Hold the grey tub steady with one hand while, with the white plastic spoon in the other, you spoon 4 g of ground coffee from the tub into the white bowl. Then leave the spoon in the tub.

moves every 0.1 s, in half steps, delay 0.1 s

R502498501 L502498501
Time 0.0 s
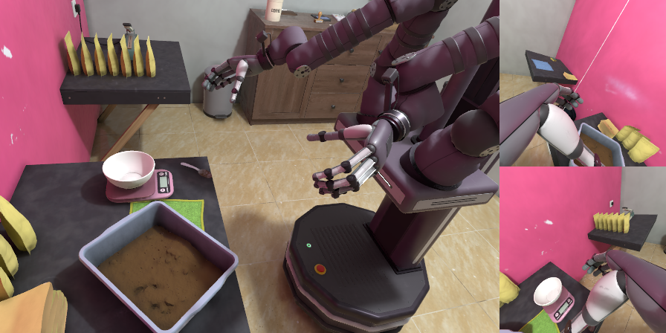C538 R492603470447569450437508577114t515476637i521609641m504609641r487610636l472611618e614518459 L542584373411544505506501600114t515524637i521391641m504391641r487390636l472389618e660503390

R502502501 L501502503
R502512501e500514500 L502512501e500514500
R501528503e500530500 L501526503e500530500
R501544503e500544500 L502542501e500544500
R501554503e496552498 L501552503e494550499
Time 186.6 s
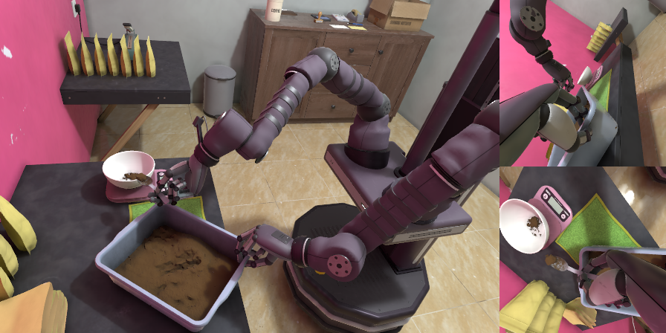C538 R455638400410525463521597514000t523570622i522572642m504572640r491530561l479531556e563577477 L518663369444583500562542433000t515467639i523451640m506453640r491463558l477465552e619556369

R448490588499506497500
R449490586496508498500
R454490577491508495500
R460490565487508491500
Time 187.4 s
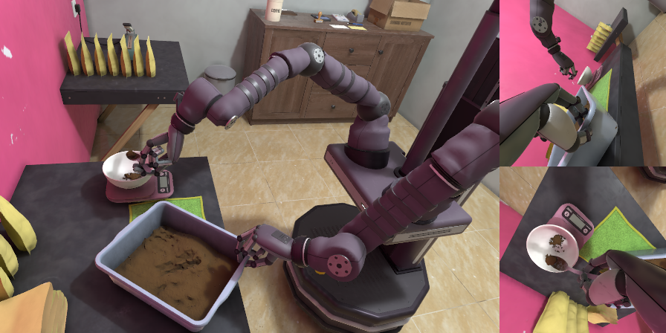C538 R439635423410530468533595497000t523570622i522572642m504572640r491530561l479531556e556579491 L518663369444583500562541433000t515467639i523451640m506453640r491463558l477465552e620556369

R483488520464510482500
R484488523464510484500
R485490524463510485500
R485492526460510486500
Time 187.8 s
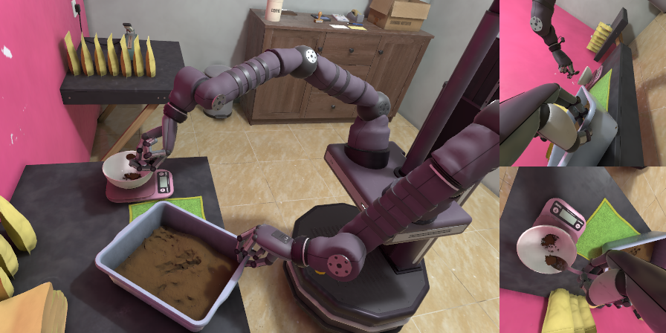C538 R435633427412533467543586472000t523570622i522572642m504572640r491530561l479531556e552584498 L518663369444583500562541433000t515467639i523451640m506453640r491463558l477465552e620556369

R485494528460510486500
R484494530460510486500
R486494531462510487500
R485496533463508485500
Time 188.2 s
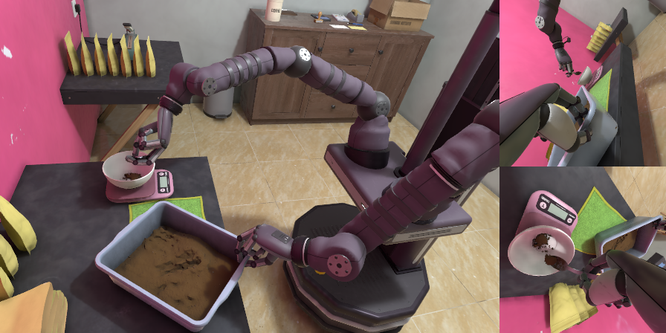C538 R433633432412533465548572449000t523570622i522572642m504572640r491530561l479531556e550587506 L518663369444583500562541433000t515467639i523451640m506453640r491463558l477465552e620556369

R486498536463508485500
R488500537460508486500
R490500537459508488500
R489502539457508487500
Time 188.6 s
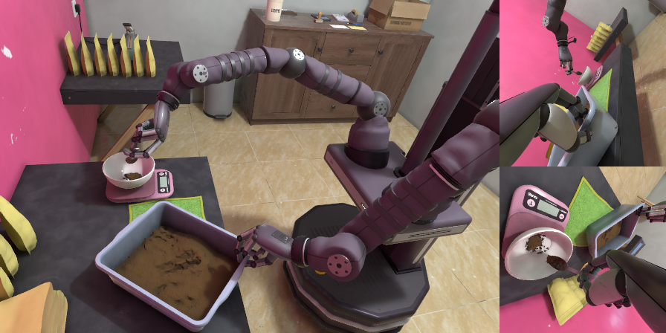C538 R430633438413532462550553431000t523570622i522572642m504572640r491530561l479531556e548592514 L518663369444583500562541433000t515467639i523451640m506453640r491463558l477465552e620556369

R488504541457506487500
R489506539459506488500
R492504534467506490500
R494502524474504493500
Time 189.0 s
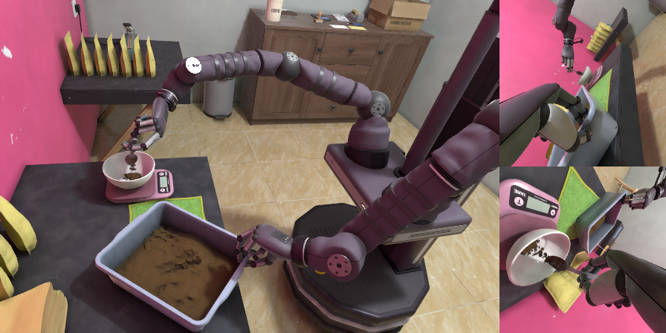C538 R428634444414529458550532420000t523570622i522572642m504572640r491530561l479531556e546597521 L518663369444583500562541433000t515467639i523451640m506453640r491463558l477465552e620556369

R497500514484502496500
hold
hold
hold
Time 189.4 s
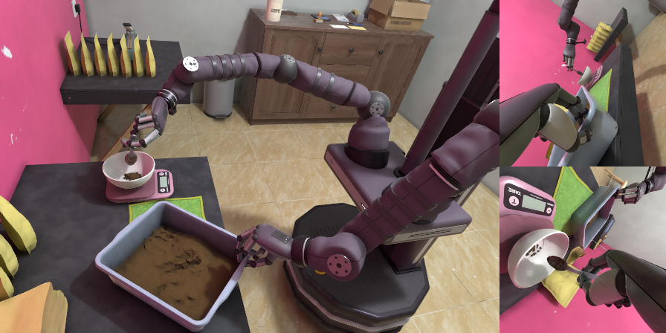C538 R427634446414528457550523416000t523570622i522572642m504572640r491530561l479531556e546601524 L518663369444583500562541433000t515467639i523451640m506453640r491463558l477465552e620556369

hold
hold
hold
R504498500
hold
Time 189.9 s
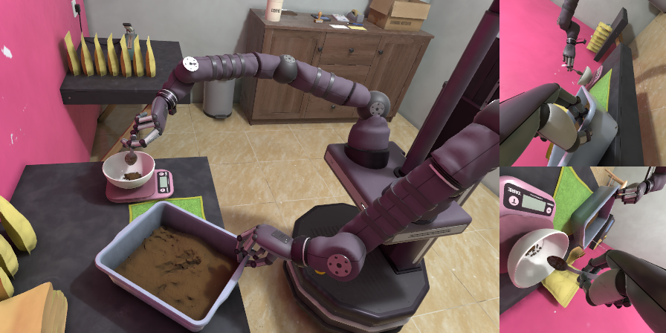C538 R427634446414528457550524416000t523570622i522572642m504572640r491530561l479531556e546601524 L518663369444583500562541433000t515467639i523451640m506453640r491463558l477465552e620556369

hold
hold
R509494491505496503500
R516492481512492506500
R528486467519486512500
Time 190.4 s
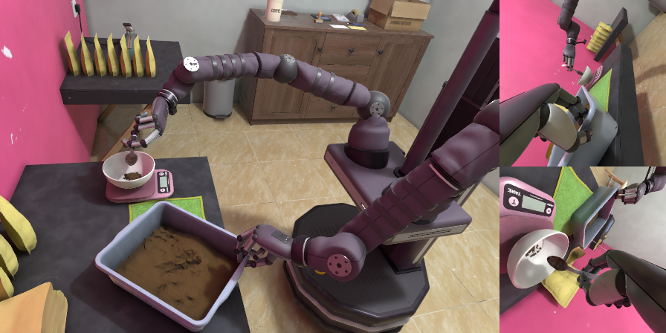C538 R427634446414528457550524417000t523570622i522572642m504572640r491530561l479531556e546601525 L518663369444583500562541433000t515467639i523451640m506453640r491463558l477465552e620556369

R534484459524482515500
R541484451529478517500
R544482446532476516500
R545486442532476516500
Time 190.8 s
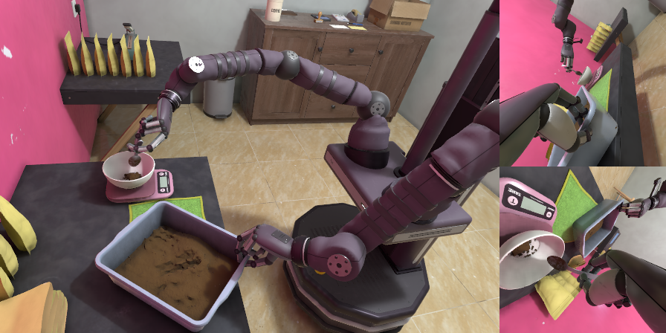C538 R433632439417527451556540427000t523570622i522572642m504572640r491530561l479531556e547596522 L518663369444583500562541433000t515467639i523451640m506453640r491463558l477465552e620556369

R545488438529478517500
R545496435528480516500
R544502432524482515500
R546506427521484511500
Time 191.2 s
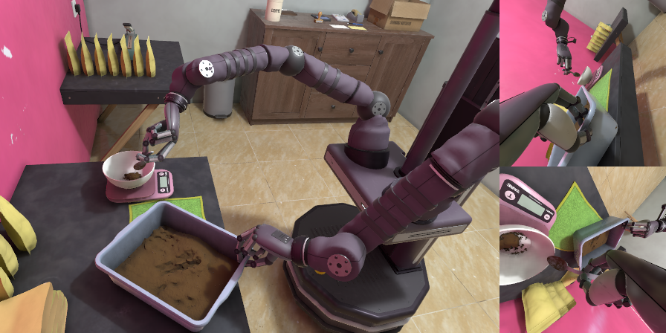C538 R442630426422528444560560447000t523570622i522572642m504572640r491530561l479531556e549589515 L518663369444583500562541433000t515467639i523451640m506453640r491463558l477465552e620556369

R550512420521484511500
R553514415521484511500
R553516410521484511500
R553516410520484513500
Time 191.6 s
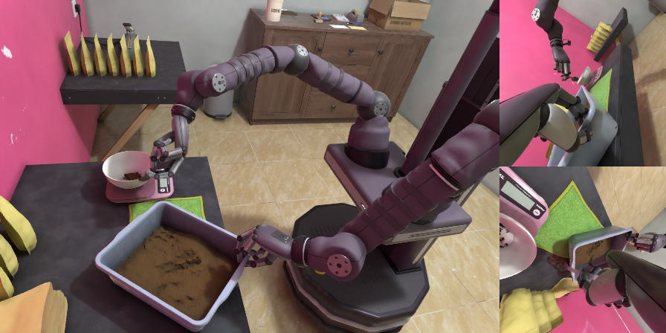C538 R451633411426530440560571461000t523570622i522572642m504572640r491530561l479531556e550586506 L518663369444583500562541433000t515467639i523451640m506453640r491463558l477465552e620556369

R553516410522484514500
R555516411522484514500
R555516411521486511500
R553516410521486511500
